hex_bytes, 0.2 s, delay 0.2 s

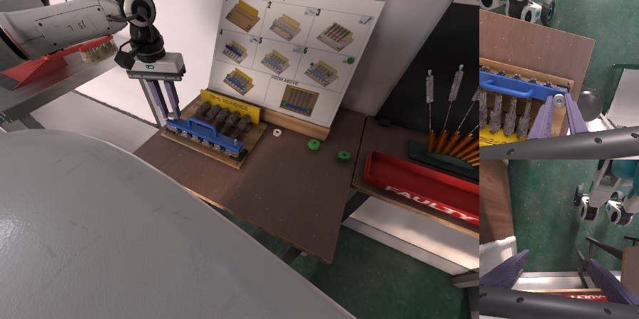R 432 226 -83, 0 100 0, -79 0 62, 128. L -200 378 473, 0 100 1, -99 0 10, 25. Base. Head 38 52. Camera 450, 0 78 62, 100 0 0

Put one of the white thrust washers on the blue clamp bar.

8008008008008008000007FF7FF837800800800FFF800800800800800
